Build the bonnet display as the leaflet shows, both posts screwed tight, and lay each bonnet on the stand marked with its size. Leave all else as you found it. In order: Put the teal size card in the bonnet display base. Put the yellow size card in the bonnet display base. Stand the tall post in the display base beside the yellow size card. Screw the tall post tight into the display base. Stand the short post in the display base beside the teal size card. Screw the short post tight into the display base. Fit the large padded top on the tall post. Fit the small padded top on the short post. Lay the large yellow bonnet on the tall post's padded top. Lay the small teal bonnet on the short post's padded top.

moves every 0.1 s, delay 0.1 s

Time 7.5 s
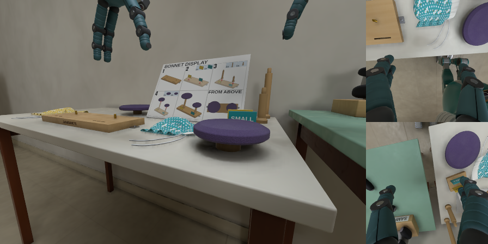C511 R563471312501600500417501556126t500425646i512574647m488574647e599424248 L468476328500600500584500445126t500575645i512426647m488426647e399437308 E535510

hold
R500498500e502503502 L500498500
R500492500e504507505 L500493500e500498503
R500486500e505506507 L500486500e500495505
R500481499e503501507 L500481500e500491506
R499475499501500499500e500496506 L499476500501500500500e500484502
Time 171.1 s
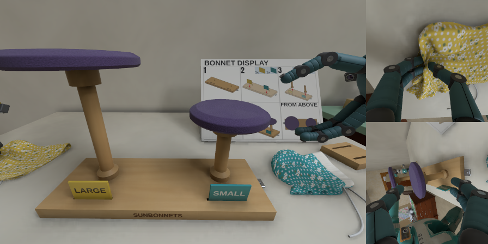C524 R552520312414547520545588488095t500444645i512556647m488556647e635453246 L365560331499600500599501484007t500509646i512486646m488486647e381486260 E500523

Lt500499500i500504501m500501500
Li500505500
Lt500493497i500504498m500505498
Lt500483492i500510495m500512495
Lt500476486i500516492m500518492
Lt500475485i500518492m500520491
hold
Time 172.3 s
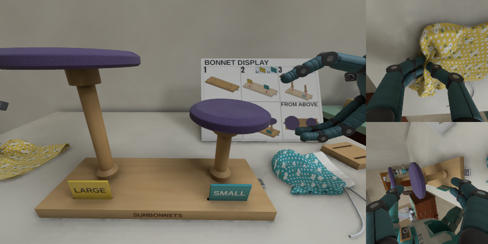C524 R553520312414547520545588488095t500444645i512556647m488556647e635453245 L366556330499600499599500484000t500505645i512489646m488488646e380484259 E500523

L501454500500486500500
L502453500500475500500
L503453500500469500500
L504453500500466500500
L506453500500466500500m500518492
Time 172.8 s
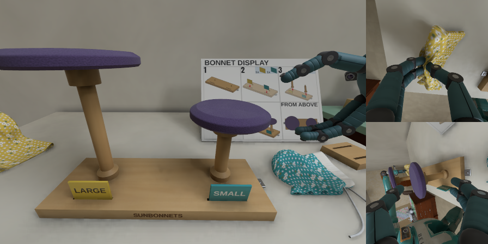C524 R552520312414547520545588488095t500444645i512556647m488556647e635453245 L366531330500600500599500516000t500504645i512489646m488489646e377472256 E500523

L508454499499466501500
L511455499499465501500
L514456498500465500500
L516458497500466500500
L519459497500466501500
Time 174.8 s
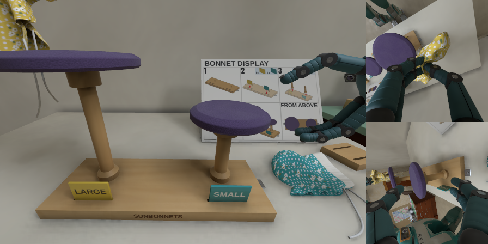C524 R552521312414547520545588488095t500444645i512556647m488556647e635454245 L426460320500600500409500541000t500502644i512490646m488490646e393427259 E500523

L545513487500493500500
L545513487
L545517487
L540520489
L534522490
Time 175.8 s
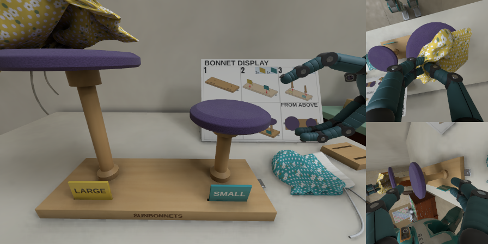C524 R552520312414547520545588488095t500444645i512556647m488556647e635453246 L466478309499600499403499525000t500502644i512490646m488490646e406426269 E500523

L519527494500500499500
L517525495
L514520496
L508512497
L503504499
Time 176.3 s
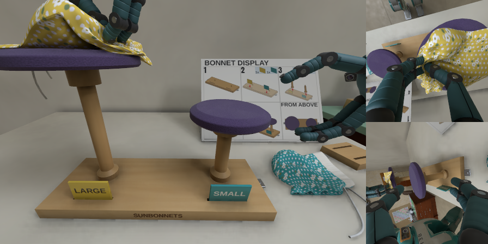C524 R552520312414547520545588488095t500444645i512556647m488556647e635453246 L476491307500600499403500525000t500502644i512490646m488490646e410429274 E500523

hold
hold
hold
hold
hold
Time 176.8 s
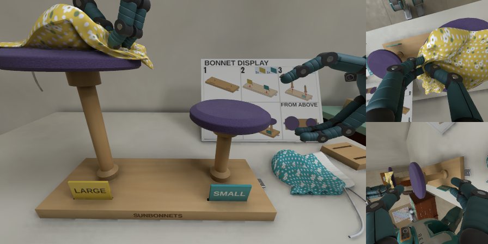C524 R552520312414547520545588488095t500444645i512556647m488556647e635453246 L477492307500600499403500525000t500502644i512490646m488490646e411430274 E500523

hold
hold
hold
hold
hold
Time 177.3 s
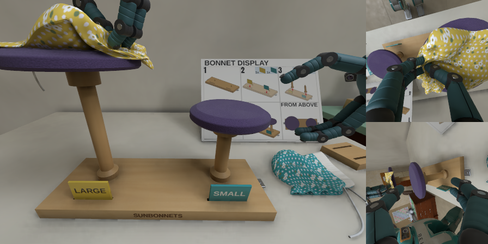C524 R552520312414547520545588488095t500444645i512556647m488556647e635453246 L476492307500600499403500525000t500502644i512490646m488490646e411430274 E500523

hold
hold
hold
hold
hold
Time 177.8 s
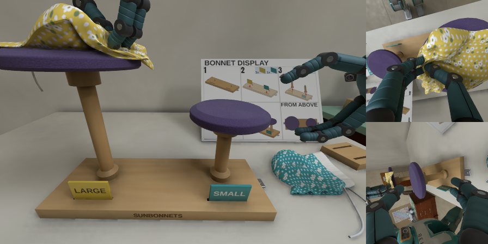C524 R552520312414547520545588488095t500444645i512556647m488556647e635453246 L476492307500600499403500525000t500502644i512490646m488490646e411430274 E500523

Rt500505500i500495500m500495500 Lt500481488i500516492m500516492
Rt500512500i500488500m500488500 Lt500494495i500506496m500507496
Ri500488500m500488500 Lt500516501i500490500m500490500
Rt500508500i500488500m500488500 Lt500528502i500479501m500479501
Rt500504500i500488500m500488500 Lt500528502i500477501m500477501
Rt500504500i500490500m500489500 Lt500522501i500485501m500485501
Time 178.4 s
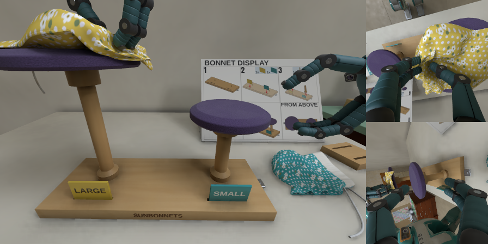C524 R552520312414547520545588488070t500455645i512542647m488542647e635453246 L476492307500600499403500525025t500519645i512477646m488478646e411430274 E500523

Rt500505500i500495500m500495500 Lt500516500i500494500m500494500
Rt500505500i500497500m500496500 Lt500511500i500499500
Rt500507499i500494499m500495499 Lt500507500
Rt500503500i500498500m500498500
Rt500503500i500498500m500498500 L500500500t500501500
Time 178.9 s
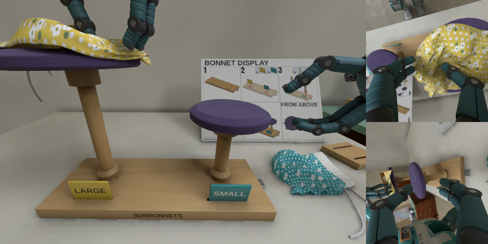C524 R552520312414547520545588488052t500463645i512532646m488532646e635453246 L476492307500600499403500525054t500539645i512468646m488468647e411430274 E500523

Rt500511499i500493499m500493499 Lt500499501
Rt500502500i500501500m500501500 Lt500498501
Lt500497501
Lt500497500
Lt500497500
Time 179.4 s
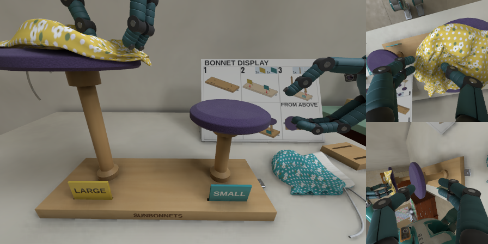C524 R552520312414547520545588488048t500467645i512532646m488532646e635453246 L476492307500600499403500525052t500537646i512468646m488468647e411430274 E500523

R500500500500500499500 L500498500t500497500
R502499502499499496500 L500488500t500497500
R505498503498498492500 L500477501
R508501504497496487500 L500470501
R511505505496496484500 L498468499500502500500
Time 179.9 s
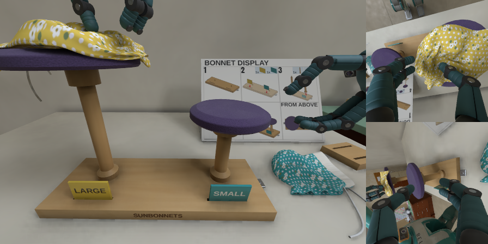C524 R554520313418554518553584488050t500466645i512533646m488533646e634451246 L476485307500600499403500525049t500533646i512468646m488468647e411428273 E500523

R512507507496496483500 L487469493500508500500
R512509507496496482500 L475474486500514500500
R512510506496495482500 L464484481500517500500
R512509506497495482500 L458493478499519500500e463502475
R511510507498496482500 L456498476499519500500
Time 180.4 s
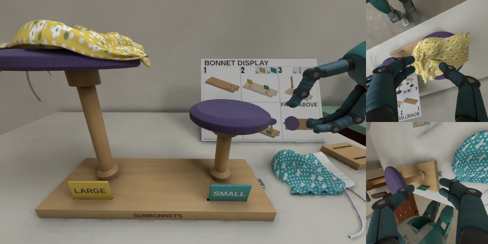C524 R562525317439579507578561489050t500466645i512533646m488533646e628444253 L465473300500600500411500545048t500533646i512468646m488468647e403425266 E500523

R510510507498496482500 L457500476500519501500
R511513505498496481500e485494518 L456504476499519501500
R511511506498496481500e486495516 L456503476499519500500
R510512505498495482500e485497517 L456503476499519500500
R509511505499495482500e484496516 L457502476499519500500
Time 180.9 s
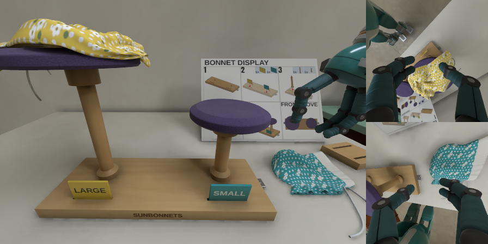C524 R568532320469595501595531494050t500466645i512533646m488533646e620439262 L441473286500600500432500574048t500533646i512468646m488468647e383430248 E500523

R507513504499496482500e483500518 L458504477499519500500
R506514503499496483500 L460505478499518501500
R504513502500497487500 L468503483499514501500
R501508502501498491500 L479501488500510500500
R500504500500499495500 L490501494500505500500
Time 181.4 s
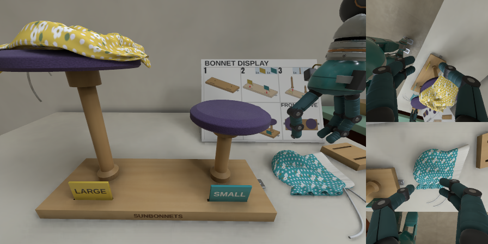C524 R572538322497600499600503501050t500466645i512533646m488533646e611439270 L421476274500600499458500591048t500533646i512468646m488468647e371437226 E500523

R500501500
hold
hold
hold
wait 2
R498512501
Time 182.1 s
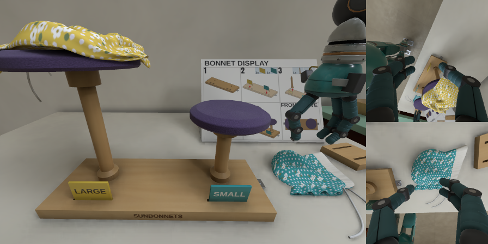C524 R572539322500600499600500502050t500466645i512533646m488533646e609439272 L420476273500600500460500592048t500533646i512468646m488468647e370438223 E500523

R496525501
R495534501
R495535502
R496535502
R498531501
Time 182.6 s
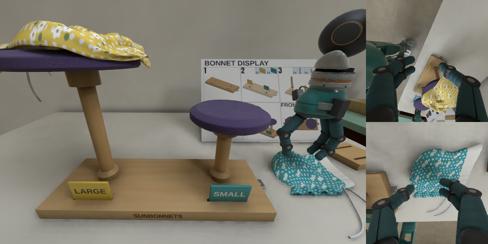C524 R570552322500600499600500502050t500466645i512533646m488533646e606446277 L420476273500600500460500592048t500533646i512468646m488468647e370438223 E500523

R500525500
R500518500
R500510500
hold
hold
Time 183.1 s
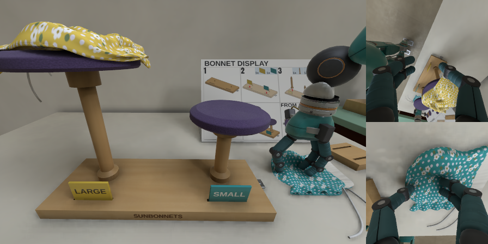C524 R570563323500600500600500502050t500466645i512533646m488533646e603453281 L420476273500600500460500592048t500533646i512468646m488468647e370438223 E500523

Rt500500501
Rt500503501i500497501m500497501
Rt500504501i500496501m500496501
R501504499t500505500
Rt500505500i500495500m500496500
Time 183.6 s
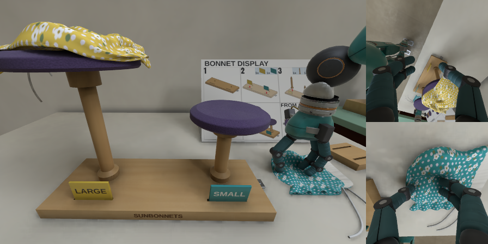C524 R570563323500600500600500502047t500468646i512531647m488531646e603453281 L420476273500600500460500592048t500533646i512468646m488468647e370438224 E500523

Rt500506500i500495500m500495500
Rt500505500i500495500
Rt500505500i500495500m500496500
Rt500505500i500495500m500496500
Rt500505500m500496500
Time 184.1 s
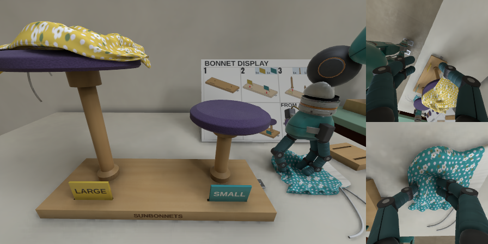C524 R570563323500600500600500502035t500474646i512526646m488527646e604452281 L420476273500600500460500592048t500533646i512468646m488468647e370438224 E500523

Rt500505500i500495501m500496501
Rt500505500m500496501
Rt500505500i500495500m500496500
Rt500505500i500495500m500495500
Rt500505500i500495500m500495500
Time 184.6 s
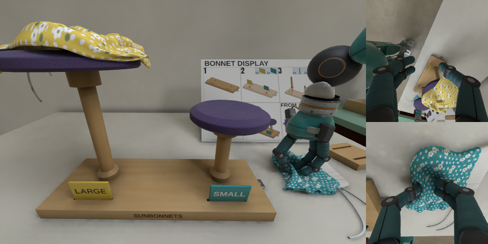C524 R570563323500600500600500502023t500481646i512521647m488521646e604452281 L420476273500600500460500592048t500533646i512468646m488468647e370438223 E500523

Rt500505500i500495500
Rt500505500i500495500m500496500
Rt500505500i500495500m500496500
Rt500504500i500496500
Rt500505500i500495500m500496500
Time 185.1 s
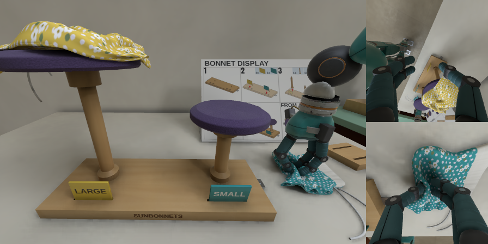C524 R570563323500600500600500502011t500488645i512515647m488515646e604453281 L420476273500600500460500592048t500533646i512468646m488468647e370438223 E500523

Rt500499500i500495500m500496500
Ri500495500m500496500
Rt500498500i500495500m500496500
Ri500495500m500496500
R500502499i500495500
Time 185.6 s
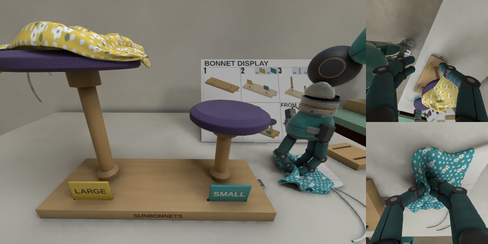C524 R570563323500600500600500502005t500488645i512510646m488510646e604452280 L420476273500600500460500592048t500533646i512468646m488468647e370438223 E500523

R500491499i500495500m500496500
R499478499i500495500m500496500
R499464500i500495500m500496500
R499458498500502500500i500495500m500496500
R497455494499511500500m500495500e505472486
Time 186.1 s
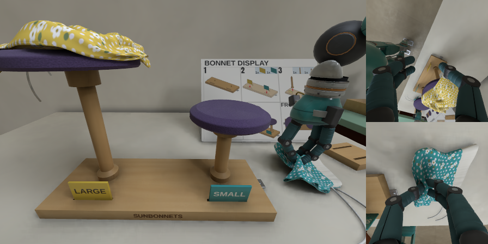C524 R570551323500600500600500502001t500487646i512504647m488505646e606447278 L420476273500600500460500592048t500533646i512468646m488468647e370438223 E500523

R493454488498522500500i500496499m500495500e507474484
R488457480498529500500t500510496i500492496m500494497e509477482
R483461472499532500500t500519491i500485492m500488493e507478482
R479464468499532499500t500526486i500480488m500483489
R477468465498533499500i500480489m500483490
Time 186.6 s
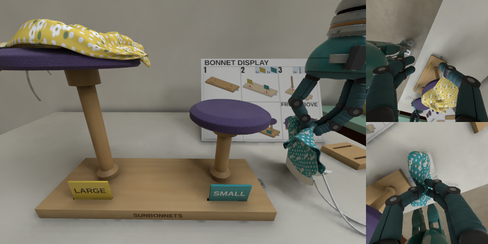C524 R564528312500600499590500457000t500487645i512502647m488502646e610434268 L420475273500600500460500592048t500533646i512468646m488468647e370438223 E500523

R476472464498533500500
R475472465498533500500t500524487
R473472466498533500500i500481489e490476489
R470472466498533500500m500484491e486476491
R468473468497533500500e488483495
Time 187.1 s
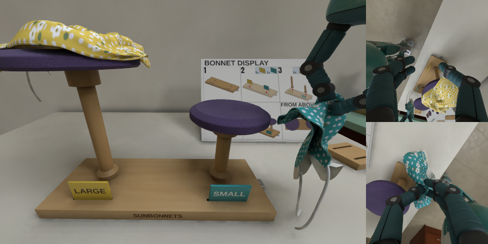C524 R550512293500600498549498413000t500488645i512502647m488502646e609421261 L420476273500600500460500592048t500533646i512468646m488468647e370438223 E500523

R466473471497533500500e484484498
R463474476498534499500
R459475482498534499500
R456476491498533500500e467484507
R454479500498532500500e464488510
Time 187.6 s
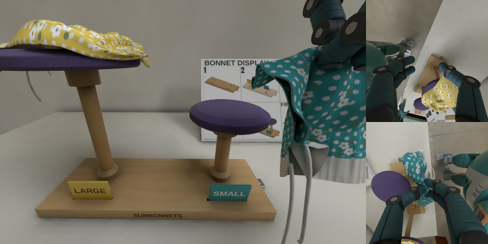C524 R531497280499600495488495401000t500489645i512502647m488502645e597409259 L420476273500600500460500592048t500533646i512468646m488468647e370438224 E500523

R455484511499533499500
R456487522500533499500
R459490530500533499500
R465496535501532499500
R480501539502529499500
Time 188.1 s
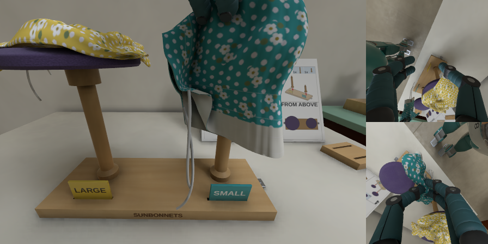C524 R507489289499600496433496426000t500489645i512502647m488501645e574403263 L420475273500600500460500592048t500533646i512468646m488468647e370438224 E500523

R497505538503524499500
R517511532502514499500
R532515526
R537519522501501500500
R535522519
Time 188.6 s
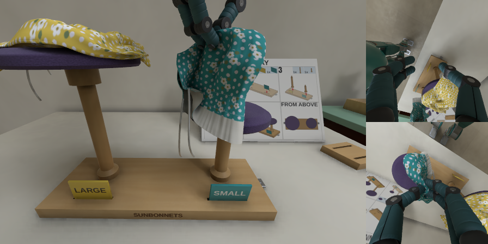C524 R512495307500600499414500448000t500489645i512502647m488501645e568406268 L420475273500600500460500592048t500533646i512468646m488468647e370438224 E500523

R528523516
R522523513
R519525511
R517526510
R516524509
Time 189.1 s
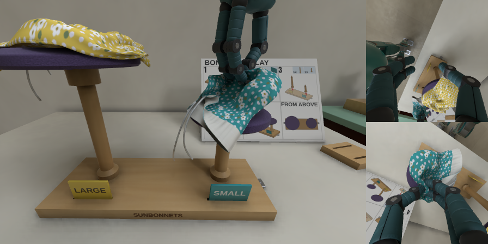C524 R525508315500600499414500448000t500489645i512502647m488501645e576413273 L420475273500600500460500592048t500533646i512468646m488468647e370438224 E500523

R512519507
R507511504
hold
hold
hold
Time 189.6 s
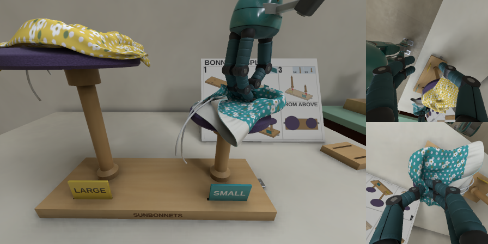C524 R530514317500600500414500448000t500489645i512502647m488501645e578417276 L420475273500600500460500592048t500533646i512468646m488468647e370438224 E500523

hold
hold
hold
hold
hold
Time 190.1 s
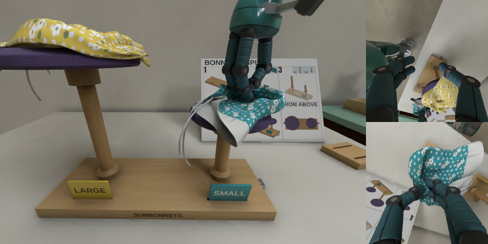C524 R530514317500600500414500448000t500489645i512502647m488501645e578417276 L420475273500600500460500592048t500533646i512468646m488468647e370438224 E500523

hold
hold
hold
hold
hold
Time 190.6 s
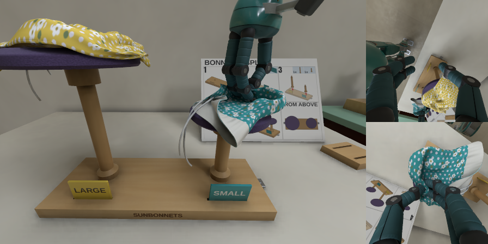C524 R530514317500600500414500448000t500489645i512502647m488501645e578417276 L420475273500600500460500592048t500533646i512468646m488468647e370438224 E500523

hold
hold
hold
hold
hold
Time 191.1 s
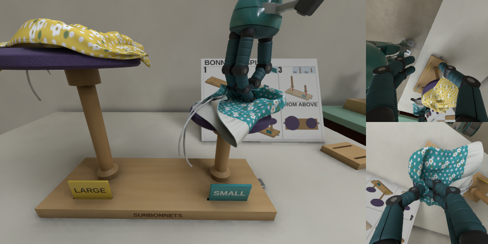C524 R530514317500600500414500448000t500489645i512502647m488501645e578417276 L420475273500600500460500592048t500533646i512468646m488468647e370438224 E500523

hold
hold
hold
hold
hold
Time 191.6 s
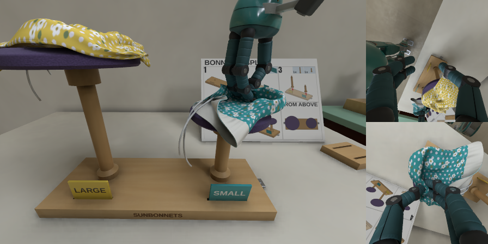C524 R530514317500600500414500448000t500489645i512502647m488501645e578417276 L420475273500600500460500592048t500533646i512468646m488468647e370438224 E500523

hold
hold
hold
hold
hold
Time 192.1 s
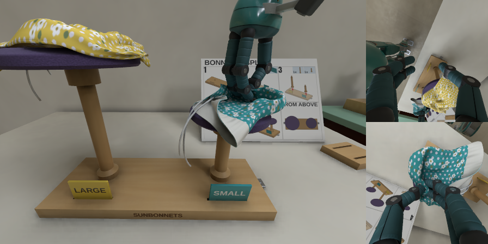C524 R530514317500600500414500448000t500489645i512502647m488501645e578417276 L420475273500600500460500592048t500533646i512468646m488468647e370438224 E500523

hold
hold
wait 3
Rt500518490i500486492m500489494
Rt500502497i500505498m500507499
Rt500484500i500525500m500523501
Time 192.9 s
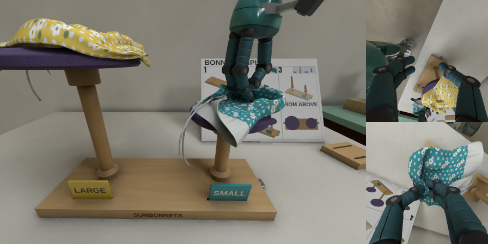C524 R530514317500600500414500448000t500489645i512502647m488502645e578417276 L420475273500600500460500592048t500533646i512468646m488468647e370438224 E500523

Rt500478501i500523500m500529501
Rt500478502i500523501m500524501
Rt500489501i500514500
Rm500505500
hold
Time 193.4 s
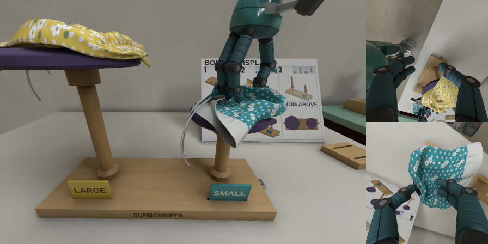C524 R530514317500600500414500448045t500467645i512528647m488530646e578417276 L420475273500600500460500592048t500533646i512468646m488468647e370438224 E500523

R500494500
R500483500
R500474500t500501500
R500469500
R506469496
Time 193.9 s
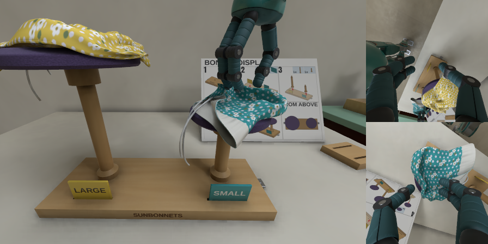C524 R530508317500600500414500448048t500466646i512532646m488532646e580415273 L420475273500600500460500592048t500533646i512468646m488468647e370438224 E500523

R516472489e524494485
R527480482e535498482
R536488477e544504479
R540493475e547508476
R541498474e545511474
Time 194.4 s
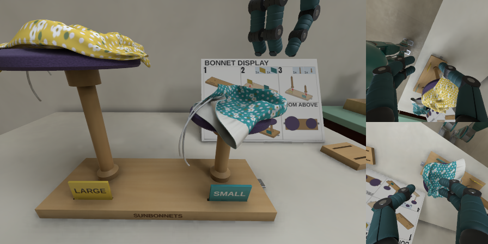C524 R540495311500600500414500448048t500467646i512532646m488532646e595413264 L420476273500600500460500592048t500533646i512468646m488468647e370438223 E500523

R540498474e544515472
R539499475
R534500479
R525500484
R514500491
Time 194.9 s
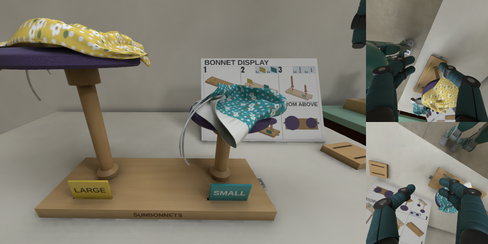C524 R562494298500600500414500448048t500467646i512532646m488532646e617420250 L420475273500600500460500592048t500533646i512468646m488468647e370438224 E500523

R505500497
hold
hold
hold
hold
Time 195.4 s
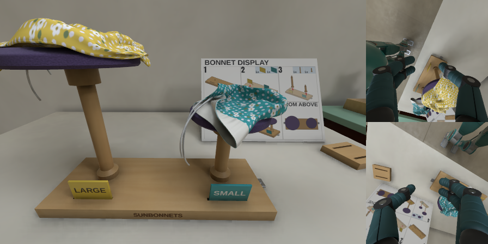C524 R565494296500600500414500448048t500467646i512532646m488532646e620422247 L420475273500600500460500592048t500533646i512468646m488468647e370438224 E500523

hold
hold
hold
hold
hold
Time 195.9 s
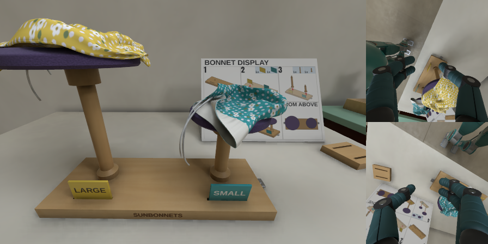C524 R565494296500600500414500448048t500467646i512532646m488532646e620421247 L420475273500600500460500592048t500533646i512468646m488468647e370438224 E500523

hold
hold
hold
hold
hold
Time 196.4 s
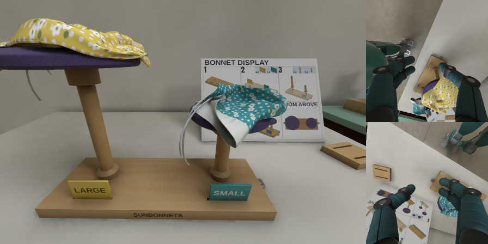C524 R565494296500600500414500448048t500467646i512532646m488532646e620421247 L420475273500600500460500592048t500533646i512468646m488468647e370438224 E500523

done
